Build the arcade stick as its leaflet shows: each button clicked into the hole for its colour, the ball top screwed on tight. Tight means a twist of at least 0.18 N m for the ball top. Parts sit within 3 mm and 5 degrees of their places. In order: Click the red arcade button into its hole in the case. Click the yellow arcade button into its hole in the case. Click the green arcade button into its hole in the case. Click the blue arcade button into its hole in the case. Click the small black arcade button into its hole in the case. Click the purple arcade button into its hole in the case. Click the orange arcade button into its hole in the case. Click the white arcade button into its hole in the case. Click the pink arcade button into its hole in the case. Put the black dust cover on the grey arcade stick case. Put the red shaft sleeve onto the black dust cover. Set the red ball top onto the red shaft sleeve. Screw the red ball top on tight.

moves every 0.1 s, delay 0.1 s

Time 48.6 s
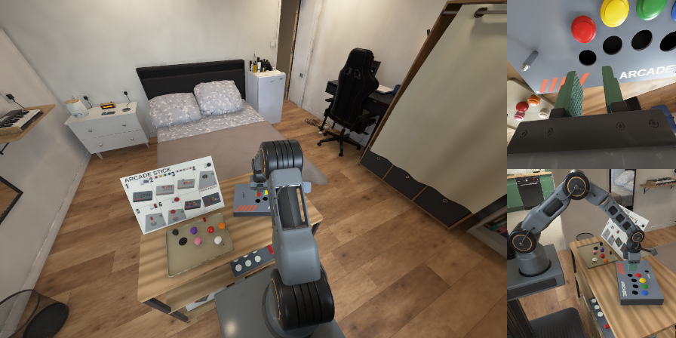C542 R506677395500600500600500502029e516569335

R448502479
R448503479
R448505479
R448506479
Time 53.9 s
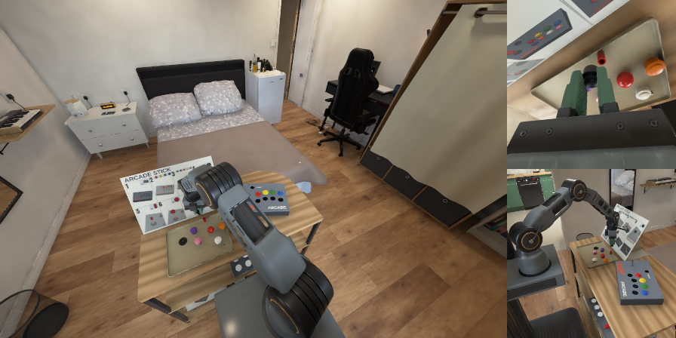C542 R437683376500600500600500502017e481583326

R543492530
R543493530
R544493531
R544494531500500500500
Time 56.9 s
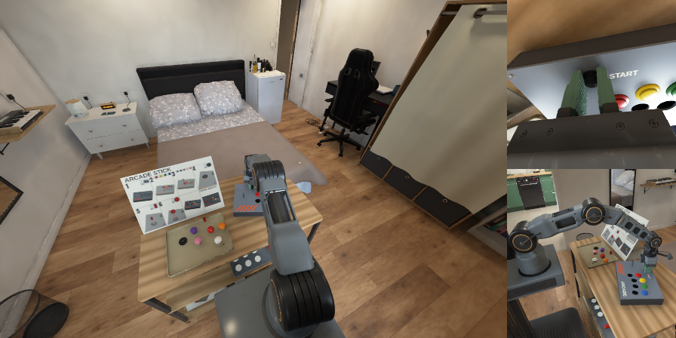C542 R502691422500600500600500502017e515598350

R500499500
R500498500
hold
hold
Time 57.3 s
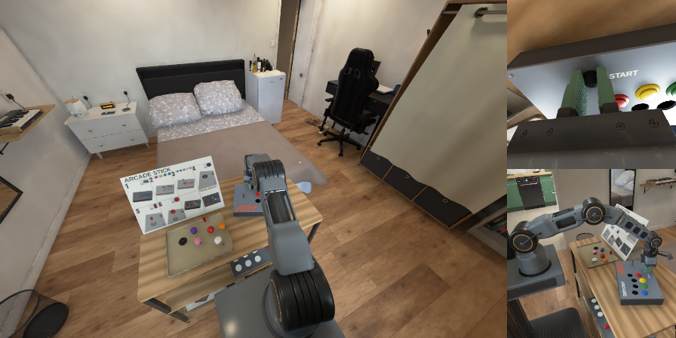C542 R502691421500600500600500502017e515598350

R500498500500500500513
hold
hold
R500499500
hold
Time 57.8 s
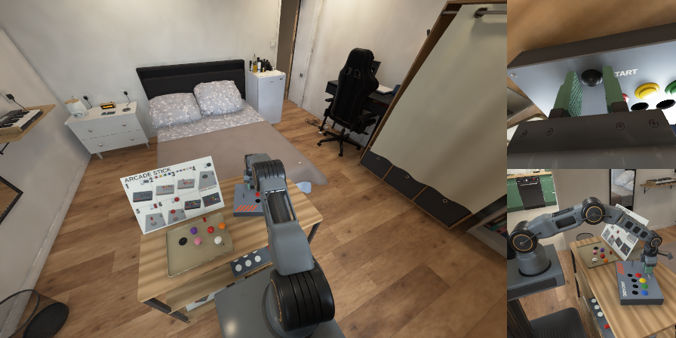C542 R502690421500600500600500502030e515598350

hold
R499494499
R496484497
R488475489
R476472479
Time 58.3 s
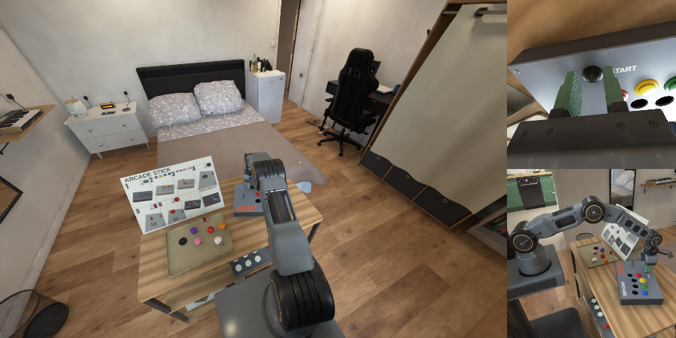C542 R502687421500600500600500502030e515595349

R466476470
R460485465
R458493463
R458499463
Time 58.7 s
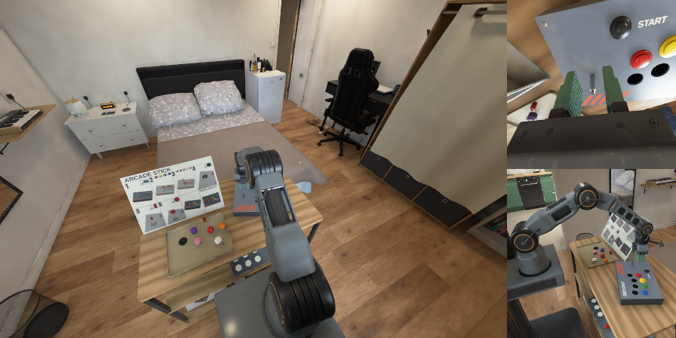C542 R487678408500600501600500502030e507580340

R457502463
R457505463
R458507464
R459509463
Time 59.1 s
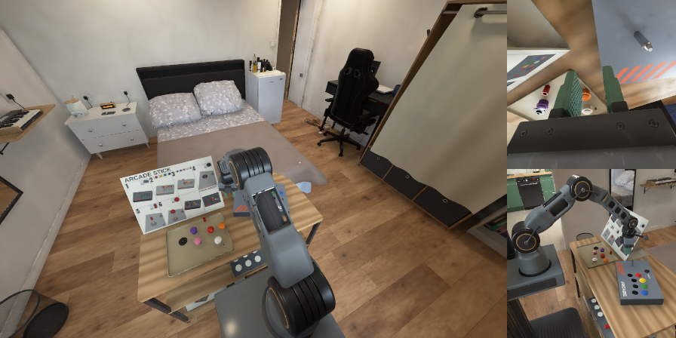C542 R469679392500600500600500502030e498576333

R458510463
R458511464
R459513464
R459514464
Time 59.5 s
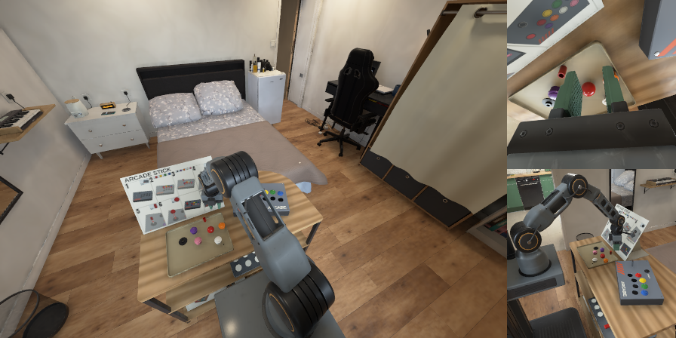C542 R453683379500600500600500502030e490576329

R460515465
R460517466
R465517469
R474516477
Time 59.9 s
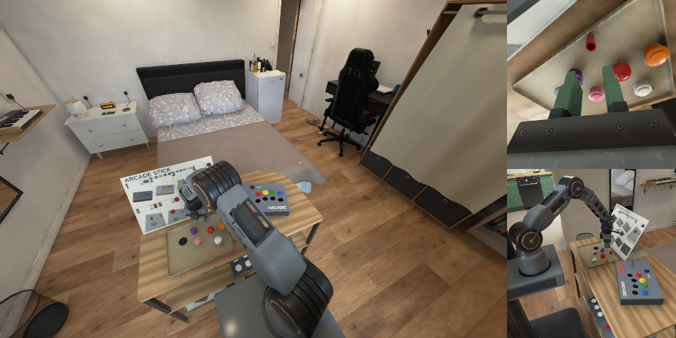C542 R434690362500600500600500502030e477582321

R485511486
R494506494
hold
hold
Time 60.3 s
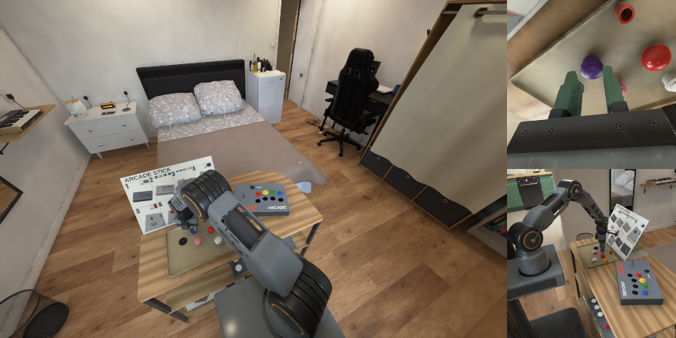C542 R428694357500600500600500502030e474585320

hold
hold
R501506501
R502512501
R502513500
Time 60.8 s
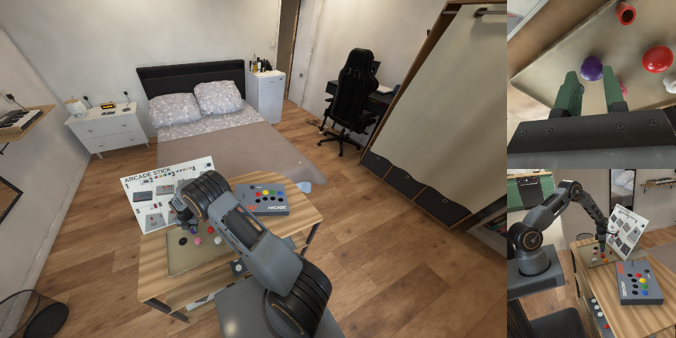C542 R428697358500600500600500502030e474586320

R501510500
R500506500
hold
hold
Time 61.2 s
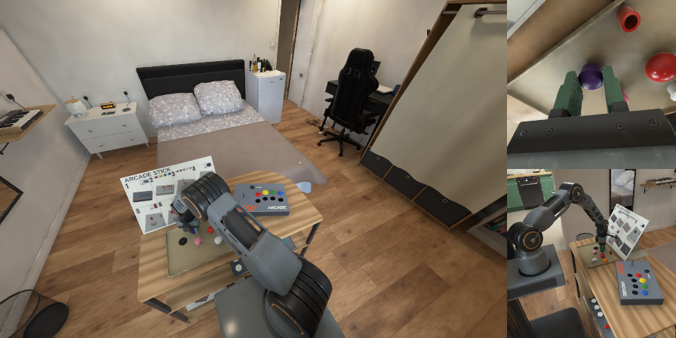C542 R428699358500600500600500502030e473588321

R500502500500500500470
hold
hold
hold
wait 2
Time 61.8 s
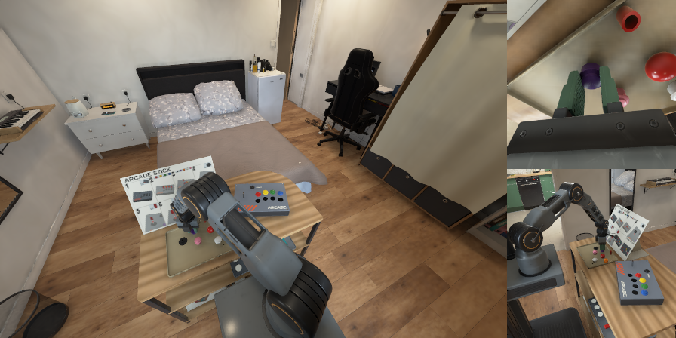C542 R428699358500600500600500502023e473588321

R503496501
R507485503
R516475508
R530470514
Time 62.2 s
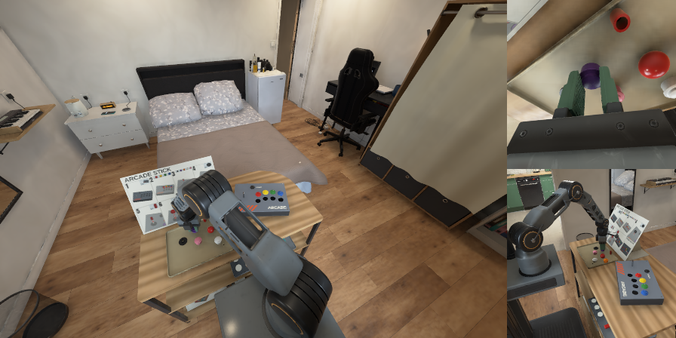C542 R432693359499600500600501502023e476583321

R542473520
R548478524
R550484525
R551489525
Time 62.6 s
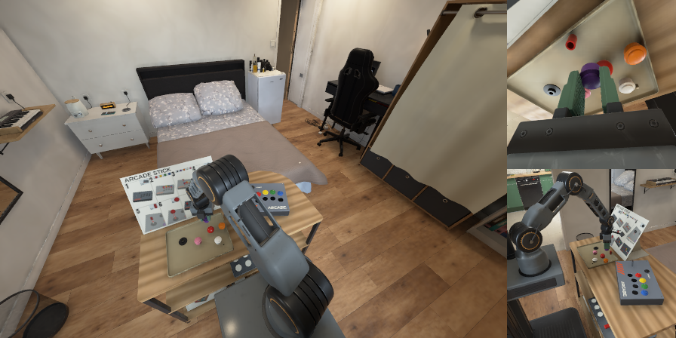C542 R451684368499600500600501502023e488573324

R552491525
R552493526
R552495526
R552497526
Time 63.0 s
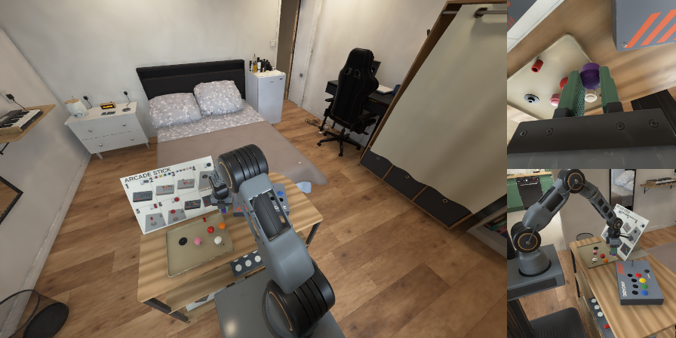C542 R470681377499600500600501502023e497569327

R552498525
R552500525
R552501525
R552504526
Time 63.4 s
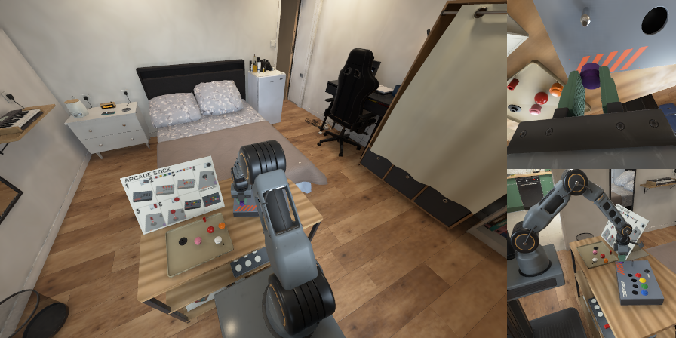C542 R495681389500600500600500502023e512569334

R545506522
R534508517
R521507511
R509503505
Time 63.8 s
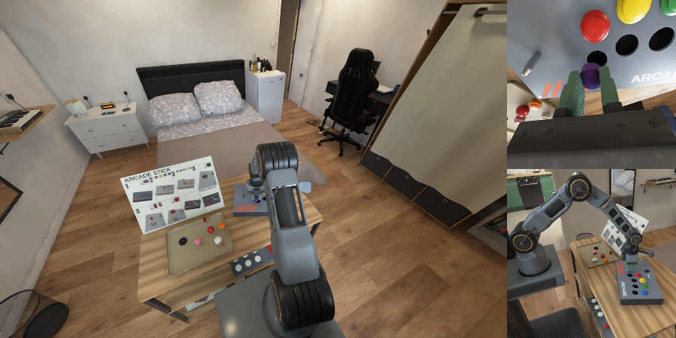C542 R509683396500600500600500502023e518572338

hold
hold
R500500500
hold
hold
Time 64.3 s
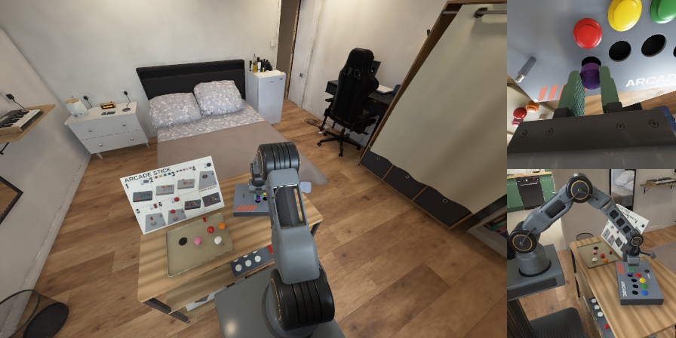C542 R510683397500600500600500502023e519573338

hold
R500505500
R499510500
R499511501
R500508501
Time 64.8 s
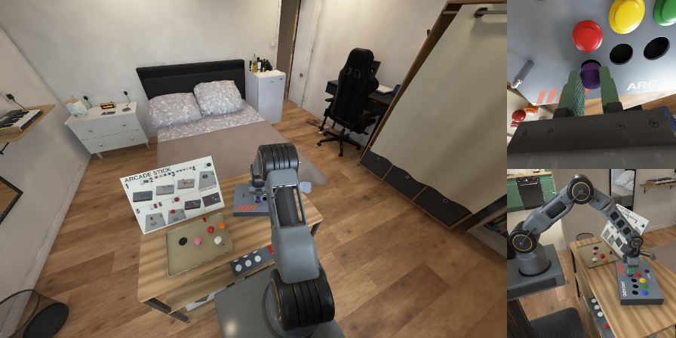C542 R510687397500600500600500502023e519575340

R500509500
R500511500
R500512500
R500511500
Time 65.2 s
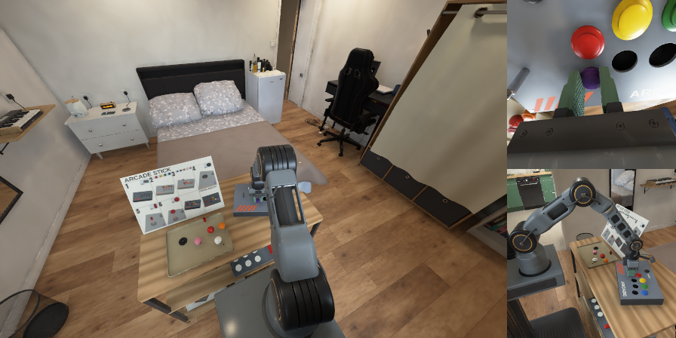C542 R510691397500600500600500502023e519578342

R500508500
hold
R500503500
R500499500
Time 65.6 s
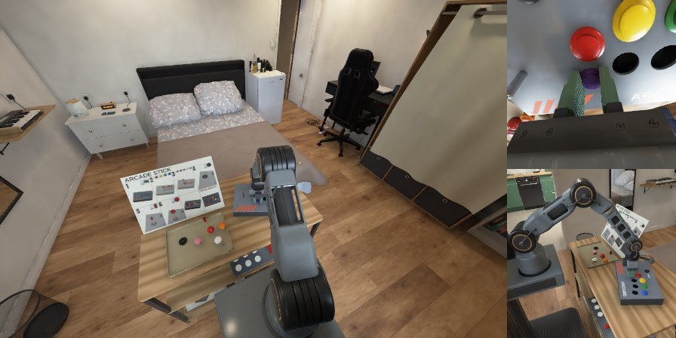C542 R510691397500600500600500502023e519578342

R500498500
hold
hold
R500498501500500500510
R500498501500500500507
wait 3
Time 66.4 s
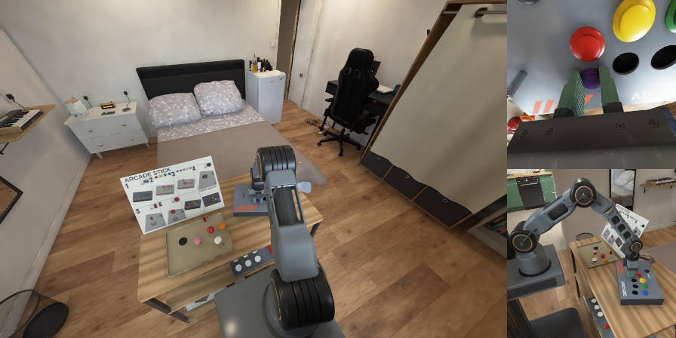C542 R510691397501600500600499502023e519578342

hold
R499496498
R495487496
R486481490
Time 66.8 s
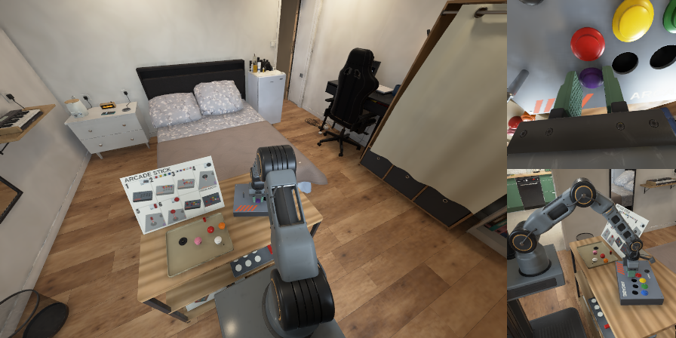C542 R510690397500600500600500502030e519577341

R473482481
R463488474
R459495471
R459502470
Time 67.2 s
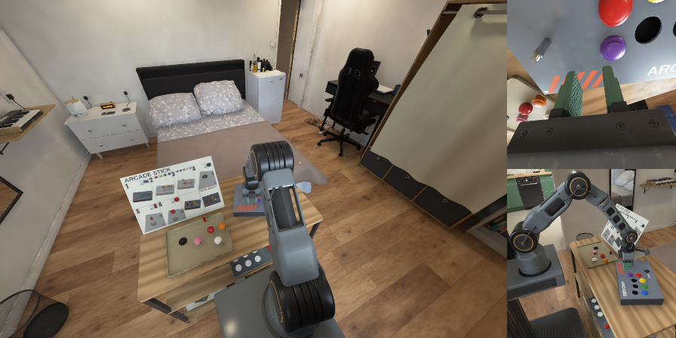C542 R500683390500600501600500502030e514570335

R458506470
R458508470
R458511471
R460513472
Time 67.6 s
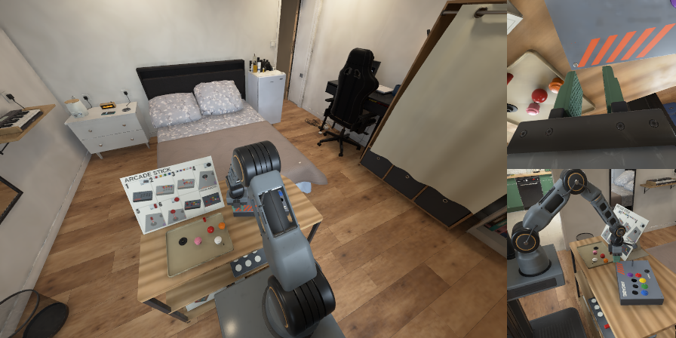C542 R480685376500600501600499502030e501569329

R462516472
R467516476
R476516483
R486512491
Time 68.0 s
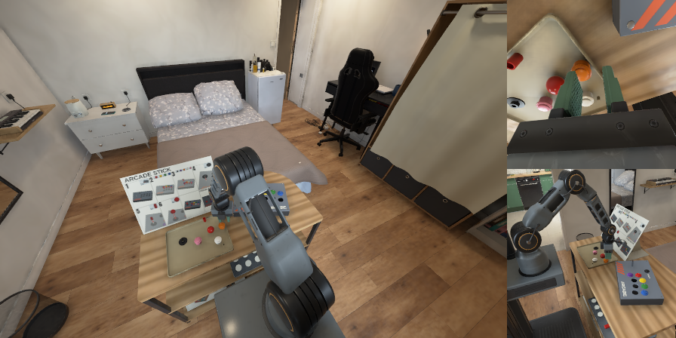C542 R466691366501600500600499502030e493572327

R494506496
hold
R500499500
hold
hold
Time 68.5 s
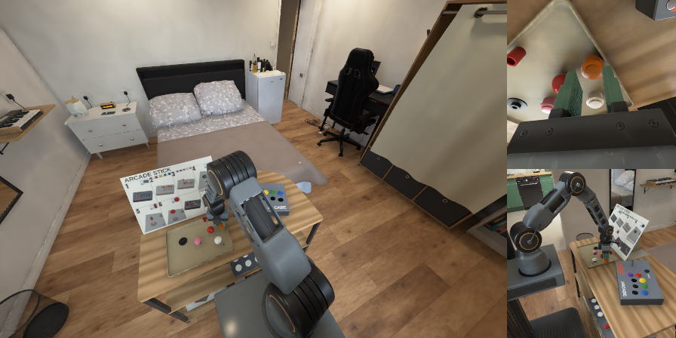C542 R462694364500600500600500502030e490574327

hold
R501506500
R502512500
R502514500
R501511500
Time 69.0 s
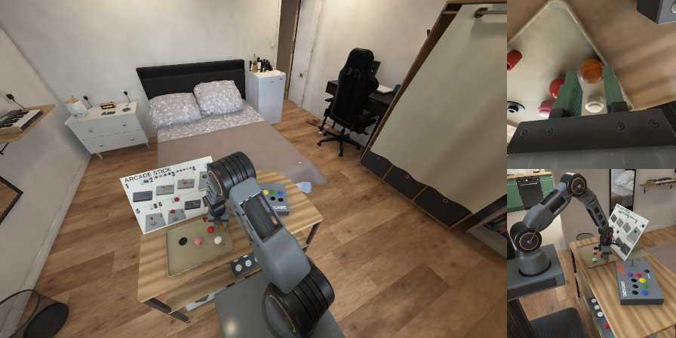C542 R463698364500600500600500502030e490576328

hold
R500502500
hold
hold
R500501500500500500470
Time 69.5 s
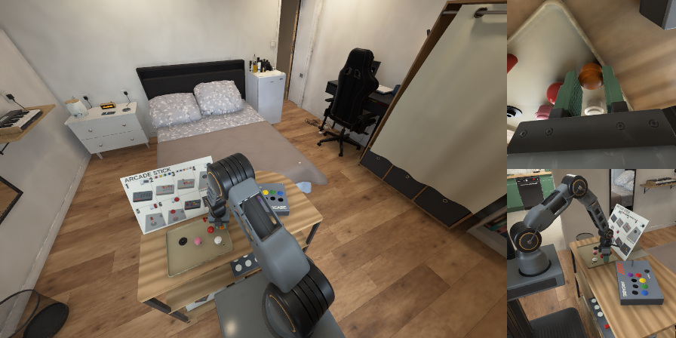C542 R463699364500600500600500502030e489577329

hold
hold
hold
hold
hold
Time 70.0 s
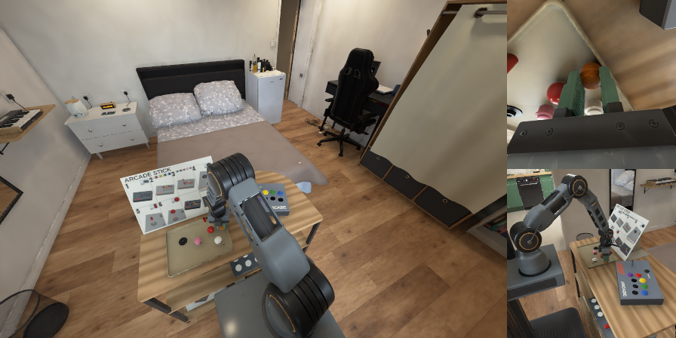C542 R463699364500600500600500502023e489577329

R500496500
R500485500
R507474504
R520467512
R532469521
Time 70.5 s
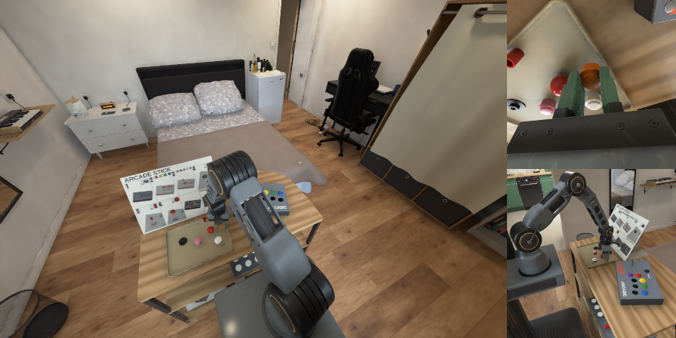C542 R465692365500600500600500502023e494570326

R539476526
R543484528
R544488528
R545491529
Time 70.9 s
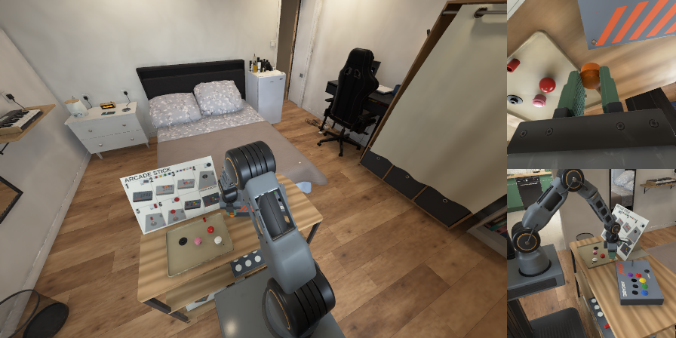C542 R479683374500600500600500502023e503567328

R545493530
R545495530
R545497529
R545501529
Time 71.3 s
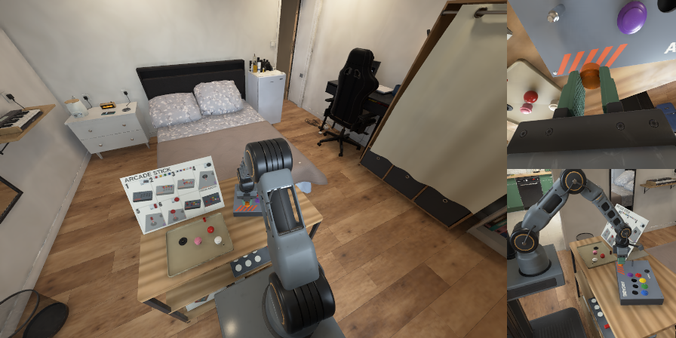C542 R501679388500600500600500502023e516568333

R545504529
R538508525500500500500
R528512518
R516511510
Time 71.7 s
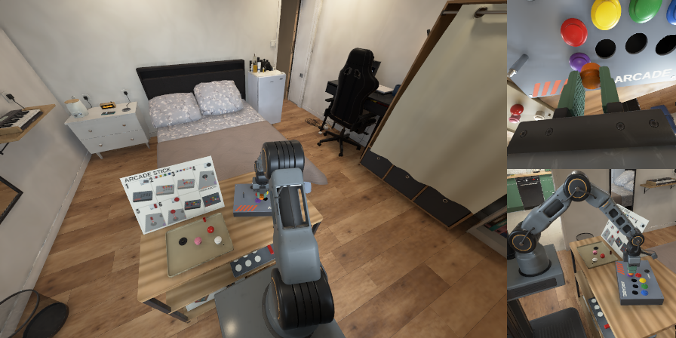C542 R518682399500600500600500502023e524574339

R506506504
hold
hold
hold
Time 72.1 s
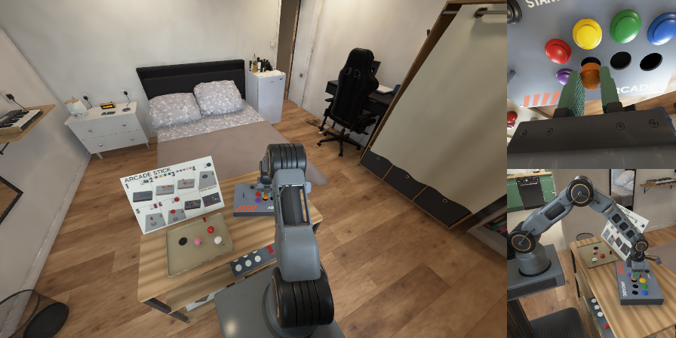C542 R521684400500600500600500502023e525575340

hold
R500504500
R500508501
R500509501
R500507501
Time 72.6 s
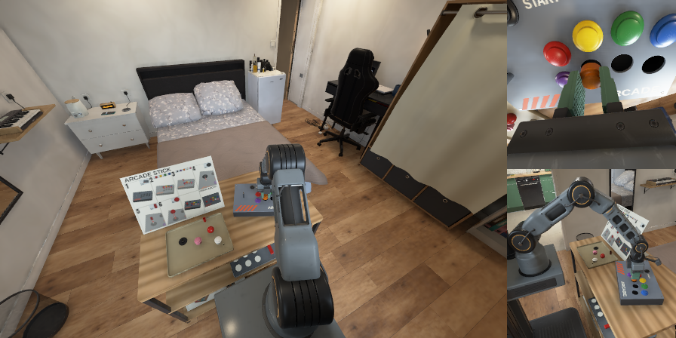C542 R521686401500600500600500502023e525577341

R500509500
R500511500
R500513500
R500511500
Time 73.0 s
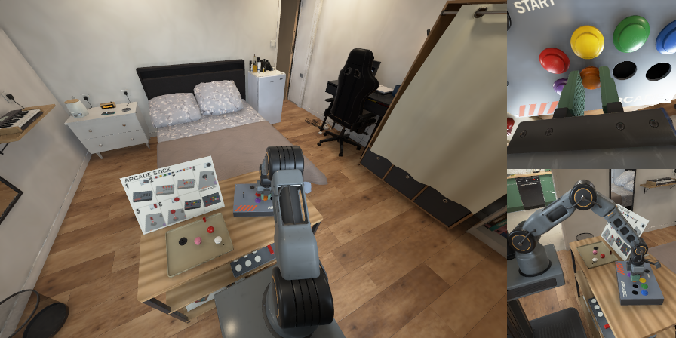C542 R521691401500600500600500502023e525579343

R500508500
hold
R500503501
R500499501
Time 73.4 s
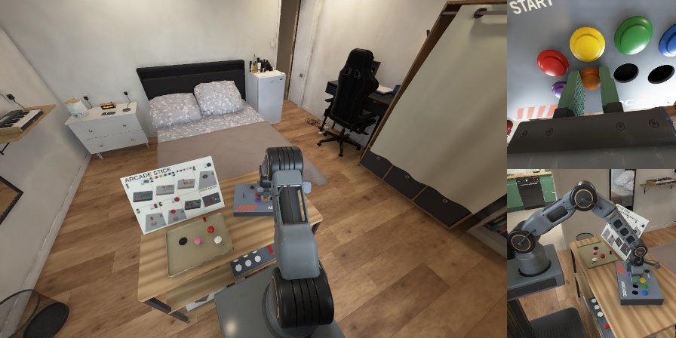C542 R520691401500600500600500502023e524580344

R500498501
hold
hold
R500498501500500500510
R500498501500500500507
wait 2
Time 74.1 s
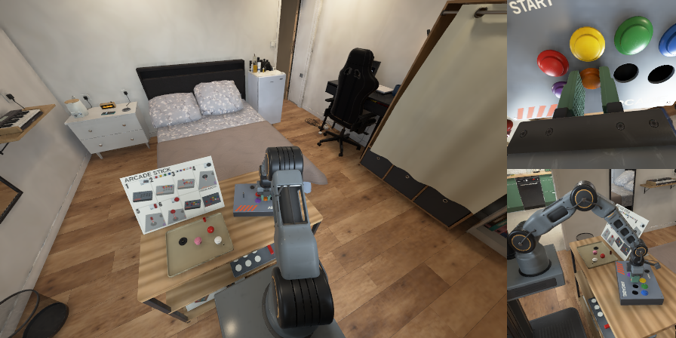C542 R520691401500600500600500502023e524580343

hold
hold
R498495498
R495487494
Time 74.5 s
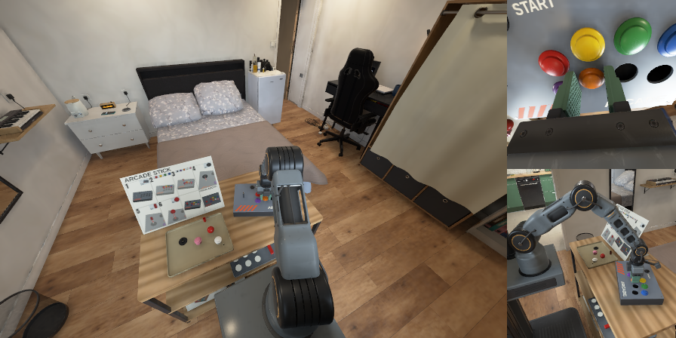C542 R520690401500600500600500502033e524579343

R486482486
R475483477
R466487469
R462493465
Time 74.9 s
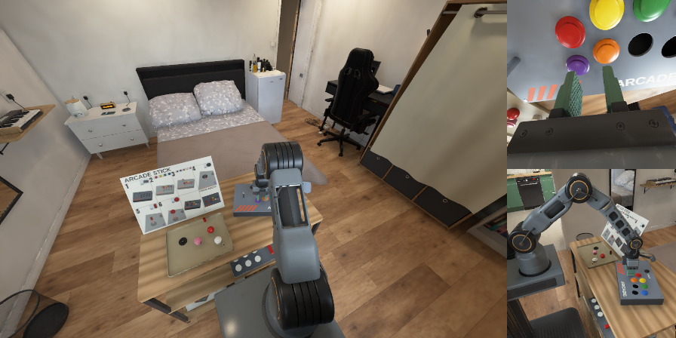C542 R511683392500600500600500502030e520570336

R462498464
R462501464
R462503465
R462505465500500500500
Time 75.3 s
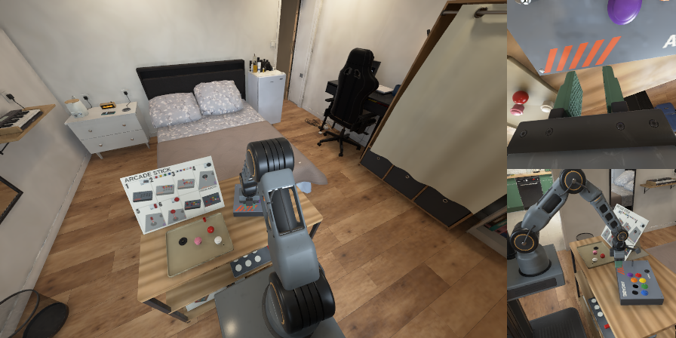C542 R497683379500600500600500502030e513566331

R462506465
R462507464
R463509465
R463510465
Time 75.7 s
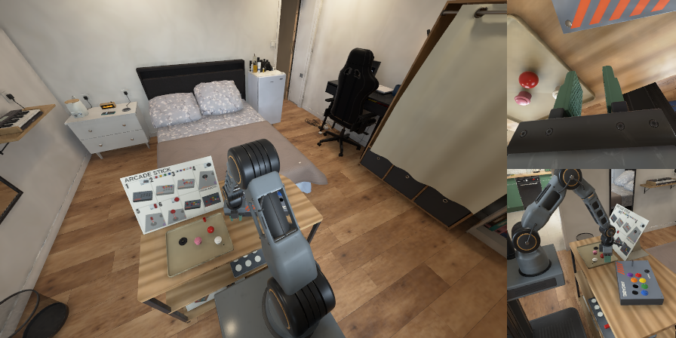C542 R479686362500600500600500502030e501564324

R463511465
R464513467
R470514471
R477513479
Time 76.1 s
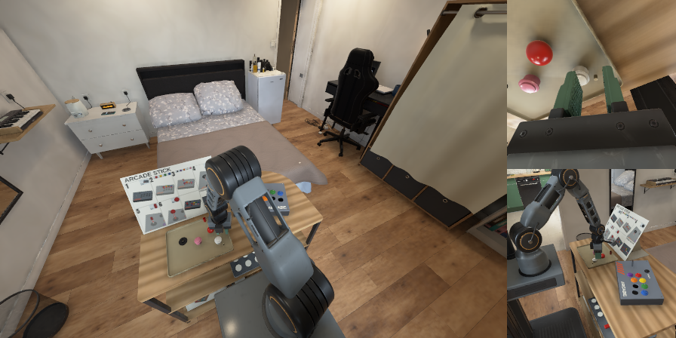C542 R464692348500600500600500502030e490567319

R486509488
R494505495
hold
hold
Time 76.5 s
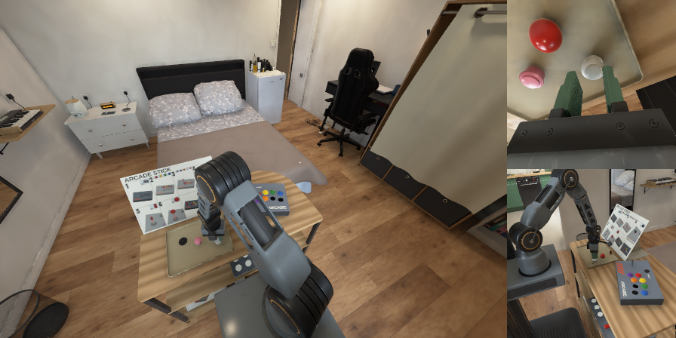C542 R460694345500600500600500502030e487569318

hold
hold
R501506500
R502512499
R502513499
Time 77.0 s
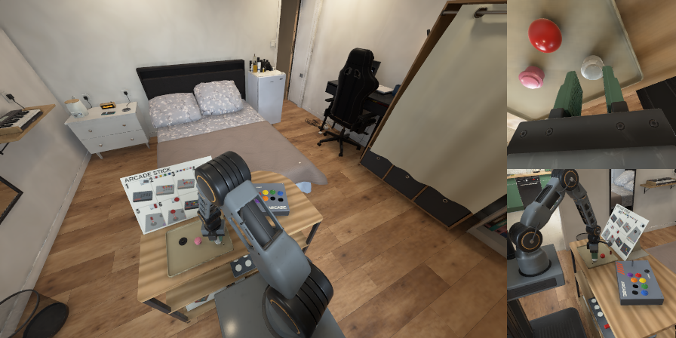C542 R460696345500600500600500502030e486570319

R501510500
R500506500
hold
hold
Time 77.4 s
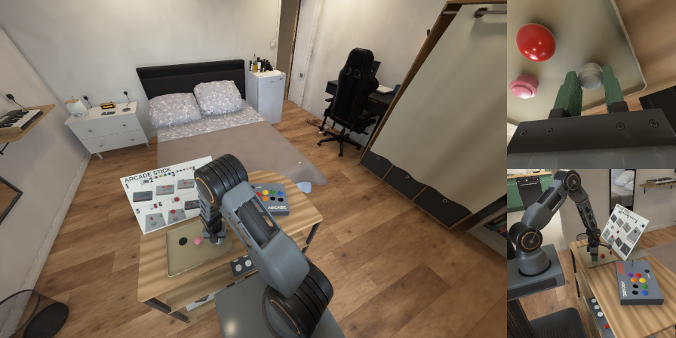C542 R461699345500600500600500502030e485572321

hold
R500501500500500500470
hold
hold
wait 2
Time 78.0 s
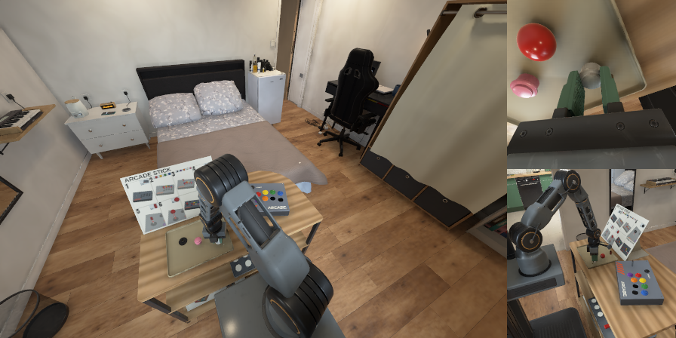C542 R461699345500600500600500502023e485572321

hold
R502496501
R505485504
R514474512
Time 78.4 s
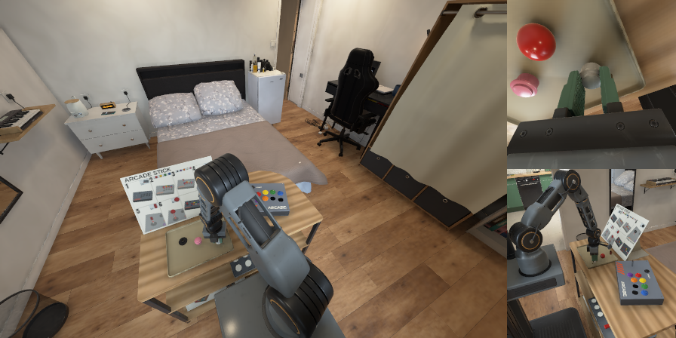C542 R462696346500600500600500502023e487570320

R526469521
R536471529
R541477533
R544483535
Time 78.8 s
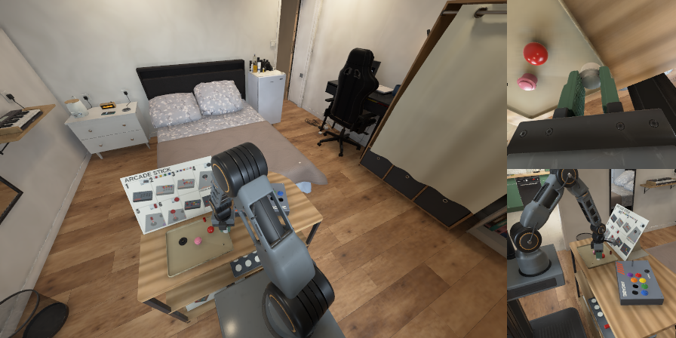C542 R475685356499600500600501502023e499562321

R544487535
R544490536
R545492537
R546494537
